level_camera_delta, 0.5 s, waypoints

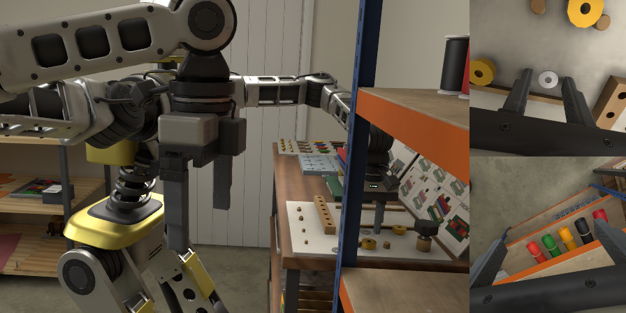R -33 178 432, 0 100 0, 33 0 94, 110. L 308 378 868, 0 100 -1, -100 0 7, 38. Base. Camera 399, 0 24 97, 100 -2 0

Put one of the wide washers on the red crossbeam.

L500501500500500500491 B500500500
